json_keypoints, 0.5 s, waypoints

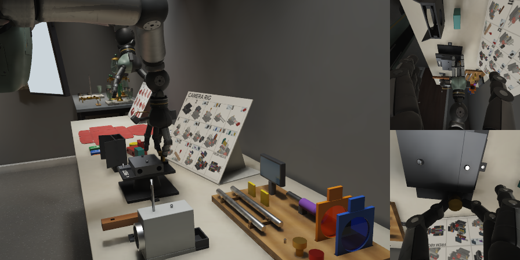R 485 117 95, -1 0 -100, -19 98 1, 20, tips 0 -19 144, 23 78 145, 0 18 146, -23 87 141. L 452 354 279, -1 -48 -88, 100 0 -1, 126, tips 0 76 145, 23 -74 147, 0 -74 147, -23 -74 147. Base. Camera 207 -990 406, 33 92 -21, 94 -35 -5
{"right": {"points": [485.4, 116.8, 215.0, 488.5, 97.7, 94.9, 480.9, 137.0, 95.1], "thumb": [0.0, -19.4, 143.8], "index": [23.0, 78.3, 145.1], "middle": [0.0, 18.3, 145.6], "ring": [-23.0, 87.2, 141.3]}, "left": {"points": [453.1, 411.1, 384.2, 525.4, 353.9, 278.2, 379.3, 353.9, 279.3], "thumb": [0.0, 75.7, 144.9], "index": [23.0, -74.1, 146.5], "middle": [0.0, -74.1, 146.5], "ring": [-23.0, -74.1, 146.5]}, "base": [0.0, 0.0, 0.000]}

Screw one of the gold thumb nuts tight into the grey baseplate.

{"right": {"points": [485.3, 117.8, 216.1, 486.3, 105.7, 96.0, 483.3, 131.0, 96.1], "thumb": [0.0, 20.2, 118.6], "index": [23.0, 77.9, 145.3], "middle": [0.0, -34.9, 101.4], "ring": [-23.0, 88.7, 140.5]}, "left": {"points": [452.9, 411.3, 384.2, 525.2, 354.2, 278.2, 379.1, 354.1, 279.2]}, "base": [0.0, -0.1, 0.000]}
